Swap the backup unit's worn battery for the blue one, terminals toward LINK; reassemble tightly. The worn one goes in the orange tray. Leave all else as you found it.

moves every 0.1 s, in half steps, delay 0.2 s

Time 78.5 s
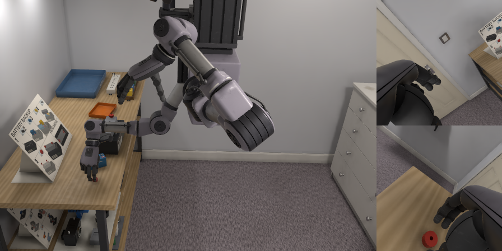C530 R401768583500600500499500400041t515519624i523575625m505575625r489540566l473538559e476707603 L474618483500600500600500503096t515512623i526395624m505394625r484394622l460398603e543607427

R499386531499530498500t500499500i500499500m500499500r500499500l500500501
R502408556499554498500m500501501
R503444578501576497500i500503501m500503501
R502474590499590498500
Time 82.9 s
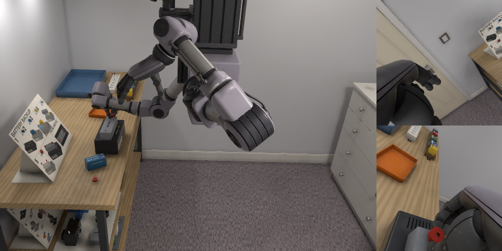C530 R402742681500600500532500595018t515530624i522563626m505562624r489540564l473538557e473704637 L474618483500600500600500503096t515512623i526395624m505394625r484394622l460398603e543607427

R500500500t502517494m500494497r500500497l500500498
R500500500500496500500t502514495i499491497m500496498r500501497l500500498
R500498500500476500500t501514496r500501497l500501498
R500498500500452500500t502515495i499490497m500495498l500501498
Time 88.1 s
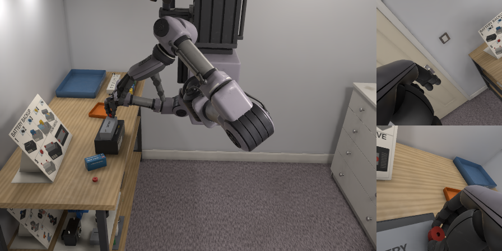C530 R402742681501600501424500565015t515532623i522563625m505560624r489540561l473538555e501708655 L474618483500600500600500503096t515512623i526395624m505394625r484394622l460398603e543607427

R501500502498388501500t502517495i499489497m500494498l500501498
R502500504497390499500t502514496i499490497m500495498r500501498l500501498
R502502504497390499500t501512496i499491497m500496498r500501499
R502502504497390499500t501510497i499492498m500497499r500501499l500501499
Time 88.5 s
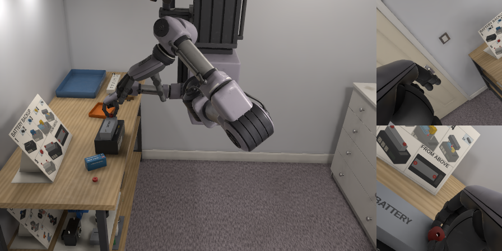C530 R402742681500600502400500490016t515531624i522563626m505561624r488541557l473539553e507695675 L474618483500600500600500503096t515512623i526395624m505394625r484394622l460398603e543607427

R502500504497388499500t501511497r500502499
R500500504497386499500t501517494i499487496m500493497
R499500503499388498500t501519493i499485495m500491496
R501500502499388498500t501516495i499487496m500493497
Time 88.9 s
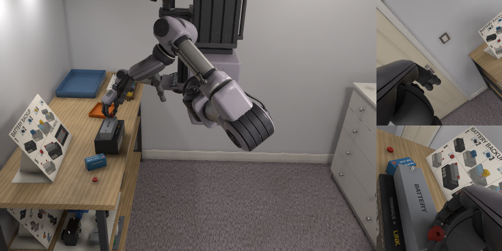C530 R402742681500600501437501422017t516532624i522565626m505562625r488543556l472540551e492689678 L474618483500600500600500503096t515512623i526395624m505394625r484394622l460398603e543607427

R500500500499406498500t500506498i500495498m500497499
R502498499501428497500t500499500i500500501m500500501
R502498499501474497500t500499500i500501500m500501500
R503500501501524497500t500499500m500501500
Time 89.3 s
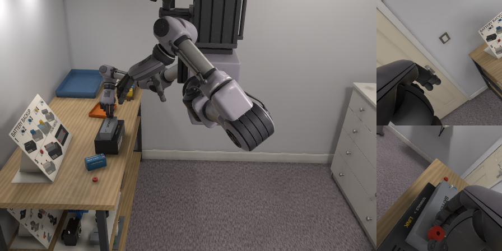C530 R402742681498600499507499400016t516532623i522565626m505562624r488543556l472540551e465682666 L474618483500600500600500503096t515512623i526395624m505394625r484394622l460398603e543607427

R503502503501568497500t500499500i500501500
R503502501502594499500t500498500i500502500m500502500
R503500501500608500500t500494500i501507499m500506499r500499502l500499502
R504500498498610501500t500493501m500507500r500499505l500499504
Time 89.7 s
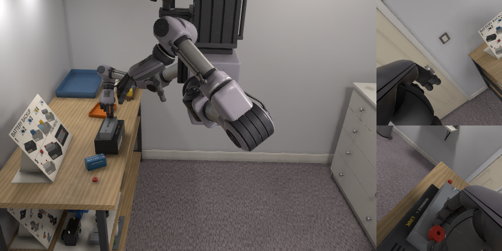C530 R402742682500600500499500400021t516530623i522567626m505565625r488543556l472540551e467684667 L474618483500600500600500503096t515512623i526395624m505394625r484394622l460398603e543607427

R501500497498614501500m500506500r500499505l500499504
R499500494497612503500t499497501i500500499m500502501r500499505l500499505
R499498494498614505500i500498500r500499505l500499504
R500498496500610504500m500499500r500499504l500499503
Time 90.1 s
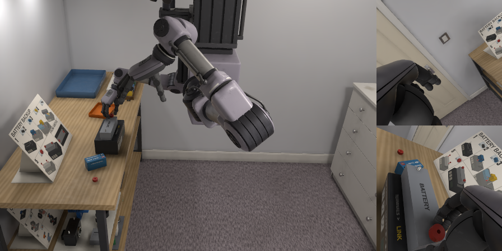C530 R402742682502600502429502429034t516524624i523574625m505572625r488542560l473539554e494689678 L474618483500600500600500503096t515512623i526395624m505394625r484394622l460398603e543607427

R498500496499610503500r500499503l500499502
R498500496499612503500
R499500498501614502500r500499501
R497498499503612501500
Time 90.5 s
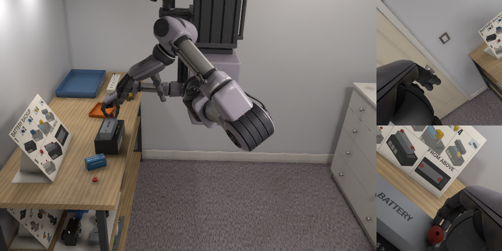C530 R402742681501600500400501501035t515522625i523572625m505572625r489541565l473538559e507696674 L474618483500600500600500503096t515512623i526395624m505394625r484394622l460398603e543607427

R497500499503614501500
R499500498502612499500t500502500m500499500
R498500496502612499500t500506500i500496500m500495500
R497498497502610499500t500506500i499493500
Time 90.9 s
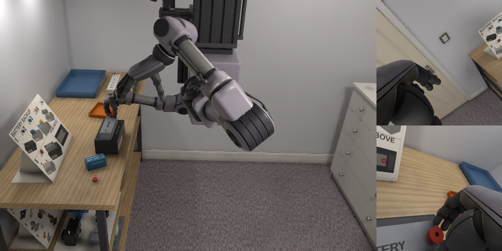C530 R402741681500600499432500573035t515522625i523572625m505572625r489540566l473537559e500708654 L474618483500600500600500503096t515512623i526395624m505394625r484394622l460398603e543607427

R497498497502594499500t500506500i500496500m500495500
R499498498501574497500t500505500i500495500m500495500
R500500500501544497500t501502499i500499500m500499500
R498500501501518497500t502512496i500495499m500496498r500500499l500500499
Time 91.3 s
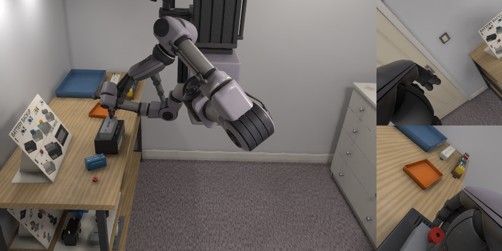C530 R402741681499600500500500600024t515528625i522566625m505567625r489540566l473537559e482708639 L474618483500600500600500503096t515512623i526395624m505394625r484394622l460398603e543607427

R500500500t503522492i499491497m500492496r500500497l500500497
Rt504531487i499486495m500488494
Rt505532486i499485494m500487494r500500497l500500497
R499498503500482500500t506532486i499483494r500500497l500500498
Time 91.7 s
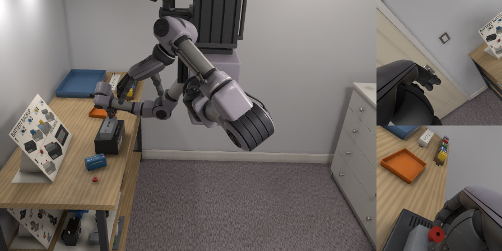C530 R402742680500600500519500598018t514531624i522564625m505563624r489540565l473537558e476706637 L474618483500600500600500503096t515512623i526395624m505394625r484394622l460398603e543607427

R499498503500458500500l500500498
R499498503501428502500r500500497l500500498
R499498503501404502500t505529488i499485495m500490496l500501498
R500498504501392502500t504527489i499486495m500491496r500501497l500501498
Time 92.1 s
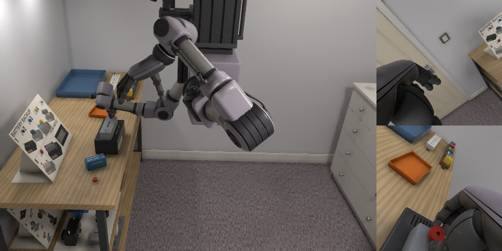C530 R402742680501600500506500600015t514532623i522563625m505561623r489540561l473537555e480707638 L474618483500600500600500503096t515512623i526395624m505394625r484394622l460398603e543607427

R499498503500390500500t504525490i499487496m500492497l500501498
R499498503498386501500t504524491i499488496m500493497r500501498
R499498503498386501500t503523491r500501498l500501499
R498498501498388501500t503522492i499489496m500494497r500501499
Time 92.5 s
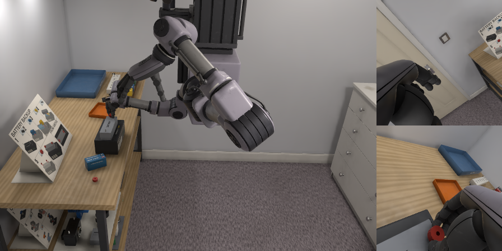C530 R402742681501600501439500579016t514532624i522563625m505561624r488541558l473538552e497709650 L474618483500600500600500503096t515512623i526395624m505394625r484394622l460398603e543607427

R500498500498388501500t502521493m500494498r500502499l500501499
R500498500496388502500l500501499
R500498500496388502500t502523492i499487496m500492497
R498500501498388501500
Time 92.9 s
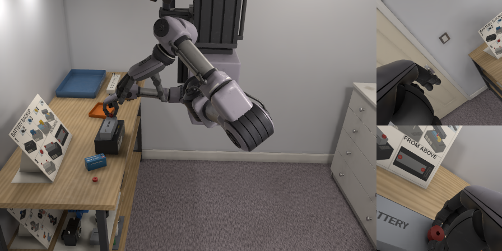C530 R402742681501600501401501511016t515532624i522564625m505561624r488542556l472539551e507699671 L474618483500600500600500503096t515512623i526395624m505394625r484394622l460398603e543607427

R498500501497386499500
R500498500497386499500t502520492m500492497
R500500500497386499500
R500500500497390499500t502519493i499487496
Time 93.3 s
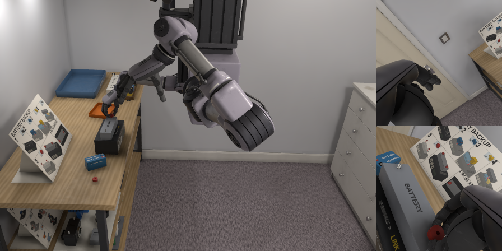C530 R402742682500600502422501437016t515533624i522565625m505562624r488543556l472540550e497689679 L474618483500600500600500503096t515512623i526395624m505394625r484394622l460398603e543607427

R500500500499390498500t502516495i499489497m500493497
R502498499499406498500t501507498i500495499m500497499
R504498498501428497500t500499500i500499500m500500501
R504498498501474497500i500501500m500501500
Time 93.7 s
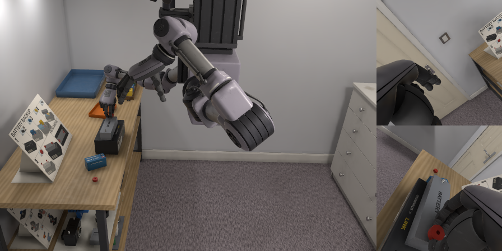C530 R402742682499600500491500400016t515533623i522565625m505562624r488543556l472540550e470685669 L474618483500600500600500503096t515512623i526395624m505394625r484394622l460398603e543607427

R503500501501524497500
R503502503502568499500t500501500i500501500m500501500
R503502501502596499500t501499500i500503500m500502500
R504500498500612500500t501493500i501506500m500505500r500499502l500499502
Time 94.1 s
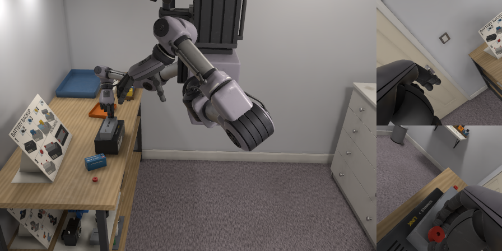C530 R402741681499600500514500401020t514530624i522566625m505564625r488543556l472540550e462681664 L474618483500600500600500503096t515512623i526395624m505394625r484394622l460398603e543607427

R501498497498614501500t500492500i501507500m500506499r500498506l500499504
R501498497497612503500i501506500r500497506l500499504
R500498496497612503500t500497500i500501500m500502500r500498506l500499505
R499498494498612505500i500498500r500499505l500499504
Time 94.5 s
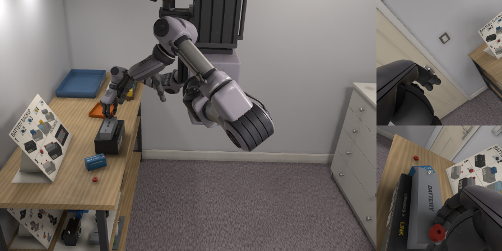C530 R402742682502600502444503417031t515525624i523572625m505570625r488542558l472539552e488689676 L474618483500600500600500503096t515512623i526395624m505394625r484394622l460398603e543607427

R498498492498610505500i500497500l500499504
R499500494498610505500
R497498495500612504500i500499500
R496498495501610502500
